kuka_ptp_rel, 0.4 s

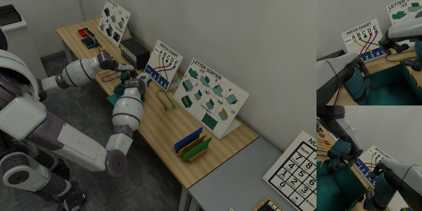R joints 35 22 -44 97 16 -44 19, 710 42 101, 32 19 -93, 80 48 37, 25, tips 21 27 134, 25 89 135, 8 55 92. L joints 21 18 -17 104 10 -70 32, 677 164 79, 8 -17 -98, -99 -13 -6, 0, tips 24 -48 131, 28 -67 134, 9 -56 79. Torso joints 557. Base. Camera 77 -884 1052, 44 56 -70, 79 -62 0

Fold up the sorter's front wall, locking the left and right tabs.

R: PTP_REL {A1 -0.89, A2 1.77, A3 0.97, A4 3.78, A5 0.23, A6 -1.88, A7 0.58}
R: GRIP(21.9)
R: SET_thumb({thumb_x 1.3, thumb_y 0.5, thumb_z -0.1})
L: PTP_REL {A1 -0.05, A2 -0.03, A3 -0.04, A4 0.05, A5 -0.11, A6 -0.01, A7 0.04}
SET_base({forward -0.2, left 0.1, turn_left 0.04})
